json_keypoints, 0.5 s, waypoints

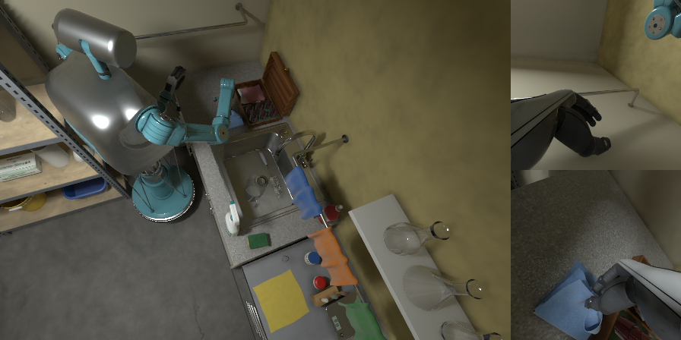R 501 -187 62, -13 -50 -86, 51 71 -49, 0, tips 16 39 125, 23 51 126, 4 48 126. L 427 97 192, 97 21 -11, -11 -2 -99, 34, tips 15 -22 124, 21 -71 126, 4 -71 126. Base. Camera -204 -741 1278, 39 15 -91, 64 -76 15
{"right": {"points": [516.6, -127.3, 164.6, 495.8, -194.4, 66.8, 506.0, -180.2, 57.0], "thumb": [15.7, 39.3, 125.2], "index": [23.1, 51.0, 125.8], "middle": [4.5, 48.0, 125.9]}, "left": {"points": [310.7, 72.7, 204.5, 424.5, 97.0, 164.8, 430.3, 97.8, 218.2], "thumb": [14.7, -22.4, 124.3], "index": [21.0, -71.3, 125.7], "middle": [3.6, -71.0, 125.8]}, "base": [0.0, 0.0, 0.000]}

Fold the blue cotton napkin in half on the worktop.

{"right": {"points": [519.7, -123.5, 160.5, 497.2, -192.3, 64.3, 507.3, -178.5, 54.1], "thumb": [16.3, 56.2, 119.1], "index": [20.3, 39.3, 120.9], "middle": [4.8, 42.3, 122.6]}, "left": {"points": [310.7, 72.7, 204.4, 424.5, 97.0, 164.9, 430.2, 97.8, 218.2], "thumb": [14.9, -22.8, 124.4], "index": [20.9, -70.9, 125.6], "middle": [3.7, -70.2, 125.7]}, "base": [0.1, 0.1, 0.000]}
